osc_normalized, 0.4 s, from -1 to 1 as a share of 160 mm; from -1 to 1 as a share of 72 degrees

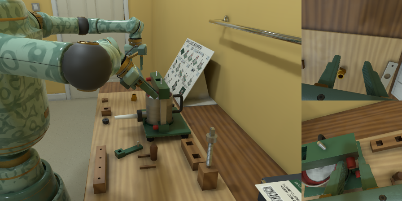R 534 -85 192, 71 0 -71, 0 -100 0, 25. L 521 386 153, 0 1 -100, 99 -13 0, 42. Base. Camera 412 -822 485, 14 91 -39, 99 -15 -1

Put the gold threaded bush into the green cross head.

[-0.168, -0.038, 0.109, -0.006, 0.036, 0.001, 0.55, -0.105, -0.424, -0.176, -0.001, 0.004, -0.437, 0.24, 0.000, 0.000, 0.000]
